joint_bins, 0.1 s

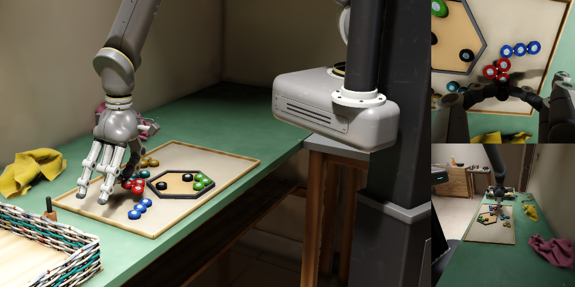R joints -47 48 -4 106 2 30 -89, 437 364 55, -1 2 -100, -45 89 2, 16, tips 0 -22 158, 30 110 169, 0 17 160, -30 108 170. Torso joints 831. Camera -652 875 589, 76 -54 -35, -58 -81 0

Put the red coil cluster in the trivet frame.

136 123 133 141 124 118 116 2 128 128 128 128 128 128 128 128 128 128 128 128 128
